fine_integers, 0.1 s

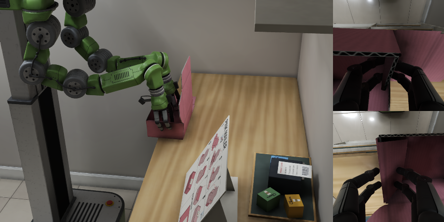R 525 -109 924, 22 4 -98, 2 100 4, 36, tips 18 -27 146, 18 25 147, -18 20 146, -18 -25 147. L 525 107 877, 29 -1 -96, 3 100 -1, 0, tips 18 0 140, 18 -14 140, -18 -5 141, -18 10 143. Base. Camera 863 -1796 1931, -17 86 -48, 98 18 -3
52497,-10905,92442,420,29213,613,3627,1837,-2694,14644,1842,2533,14678,-1842,2035,14619,-1842,-2468,14669,52538,10720,87697,372,28503,-139,0,1820,-3,13969,1842,-1375,14029,-1842,-451,14051,-1842,971,14308,0,0,0

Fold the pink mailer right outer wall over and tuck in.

53195,-11226,90765,426,27632,103,3747,1836,-2710,14639,1842,2578,14669,-1842,1636,14619,-1842,-2537,14662,52364,10641,86364,328,28450,-84,0,1831,-559,13793,1842,-886,14074,-1842,604,13485,-1842,-283,13720,-13,1,-3
